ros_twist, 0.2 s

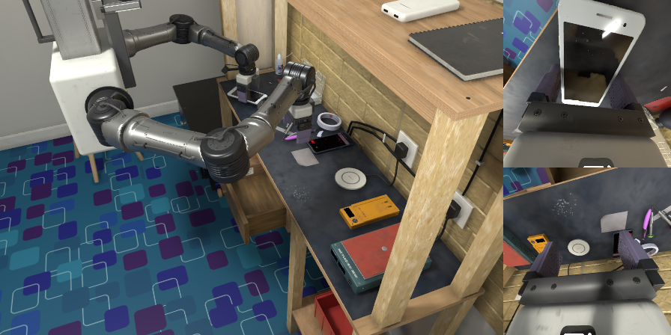R 548 -321 202, 0 0 -100, 0 100 0, 94. L 553 189 27, 0 0 -100, 77 63 0, 78. Base. Camera 147 -1222 934, 20 71 -67, 95 -31 -4

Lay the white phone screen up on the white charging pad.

right_twist: {linear: {x: 0.000, y: 0.000, z: 0.000}, angular: {x: 0.00, y: 0.00, z: 0.00}}
right_gripper: {position: 0.094}
left_twist: {linear: {x: 0.012, y: -0.040, z: 0.129}, angular: {x: 0.00, y: 0.00, z: 0.00}}
left_gripper: {position: 0.063}
cmd_vel: {linear: {x: 0.000, y: 0.000}, angular: {z: 0.00}}
